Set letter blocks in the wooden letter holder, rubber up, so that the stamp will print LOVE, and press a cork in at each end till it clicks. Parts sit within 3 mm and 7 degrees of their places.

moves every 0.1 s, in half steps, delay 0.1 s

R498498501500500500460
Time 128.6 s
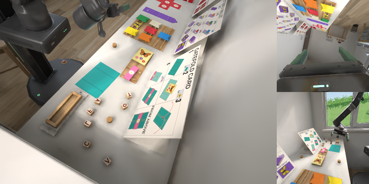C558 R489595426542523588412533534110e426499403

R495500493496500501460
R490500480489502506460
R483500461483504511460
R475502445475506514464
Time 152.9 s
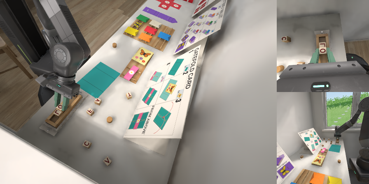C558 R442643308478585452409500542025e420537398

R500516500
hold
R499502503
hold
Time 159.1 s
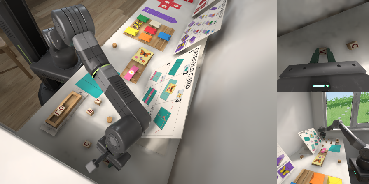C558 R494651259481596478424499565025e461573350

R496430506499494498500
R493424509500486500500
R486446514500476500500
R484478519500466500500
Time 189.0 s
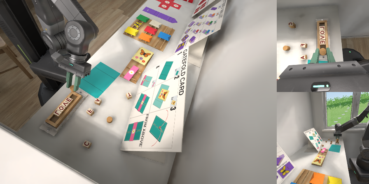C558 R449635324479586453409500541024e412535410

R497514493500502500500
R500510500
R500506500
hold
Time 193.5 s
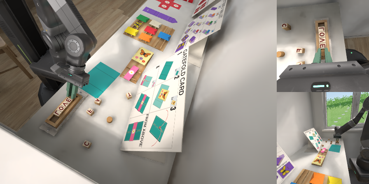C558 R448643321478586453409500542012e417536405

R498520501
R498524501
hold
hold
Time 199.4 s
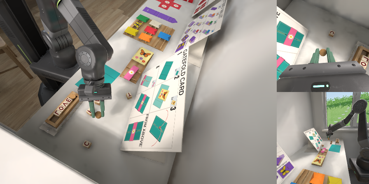C558 R477635298506584446400501491024e428539394

R400498495499538503500
R402496495499538503500
R402496495500538500500
R402496496500536500500
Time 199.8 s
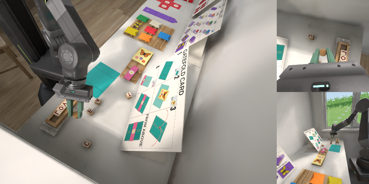C558 R455634296490584447402501518024e422538396

R409498498501534502500
R420496498499530503500
R441502497498522501500
R461508500500516500500
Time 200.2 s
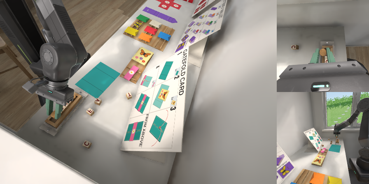C558 R438634295479584450408500539024e419537396

R481512501
R492512501
R498510501
R501506502
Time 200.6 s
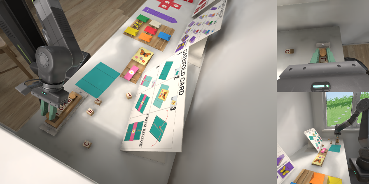C558 R436637295477584451409500542024e420538395

hold
hold
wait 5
R501512502
R503522501
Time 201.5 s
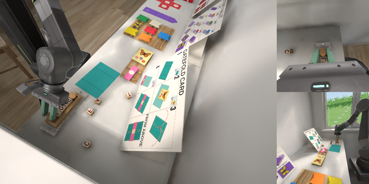C558 R436637295477584451409500542024e420538394

R501522502
R501516504
R501516504
R501516504
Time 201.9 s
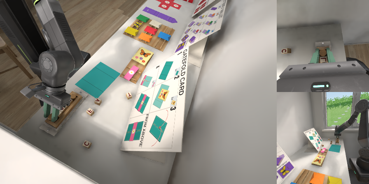C558 R436642296477584451409500542024e422538392

R501516502
R501514502
R498508501
hold
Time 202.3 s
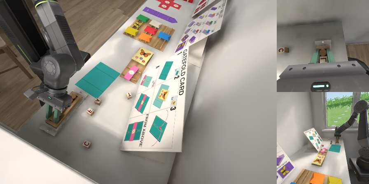C558 R436645296477584451409500542024e423539390

hold
hold
R501500502
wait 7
R501498502500500500510
R501498502500500500508
hold
hold
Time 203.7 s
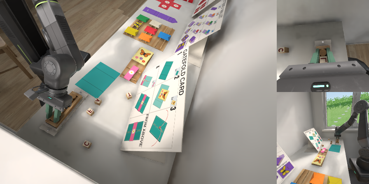C558 R436645296477584451409500542030e423539390

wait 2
R498498501
R497490499
R497482499
R500484500500502500500
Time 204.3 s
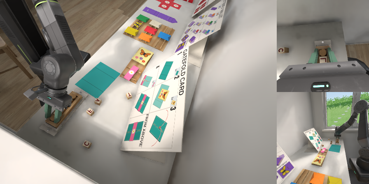C558 R436644296477584451409500542032e422538391

R500490500
hold
hold
R499498503498500501480
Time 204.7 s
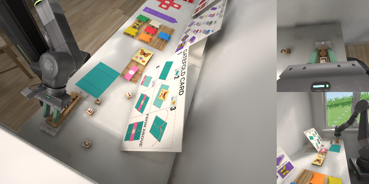C558 R436642295477584451410500543032e422538392

hold
hold
hold
hold
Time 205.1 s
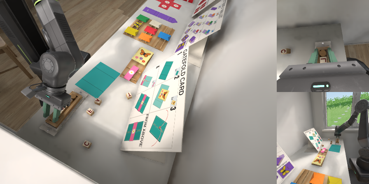C558 R436642295477584450410500543015e422538392

hold
hold
R500502500
R500508500
R501512502
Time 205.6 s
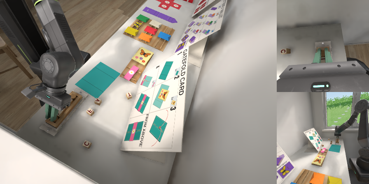C558 R436643295477584450410500543012e422538391

R501514502
R501518502
R501522502
R501524502
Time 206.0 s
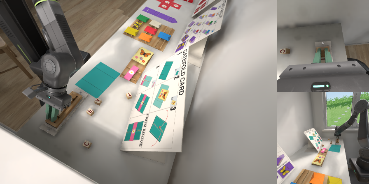C558 R436643295476583449410500543012e422538391

R501522502504500499500
hold
hold
R501506502
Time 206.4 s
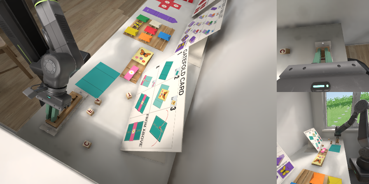C558 R436643295477583449409500542012e422539391

R499486503
R497456510
R494432519502500499540
R490430530500500500540
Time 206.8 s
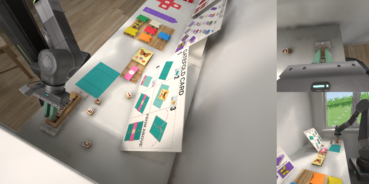C558 R435634298477584451409500542012e419537397

R487442535500500500540
R489458532500500500540
R491470523500500500540
R495480515500500500540
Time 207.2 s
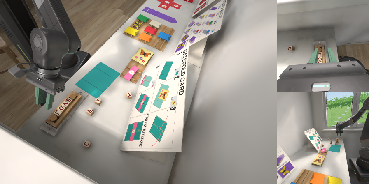C558 R433626303477584450409500542052e413536406

R497488510500500500528
R498494507
R500496504
hold
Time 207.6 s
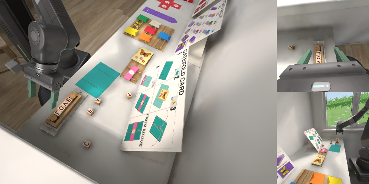C558 R432624305477584450409500542080e411535408

R501498502
hold
hold
hold
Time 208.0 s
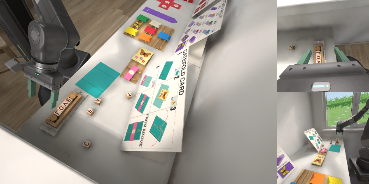C558 R433624305477584450409500542080e411535409

hold
hold
hold
hold
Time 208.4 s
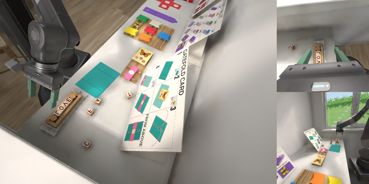C558 R433624305477584450409500542080e411535409

done
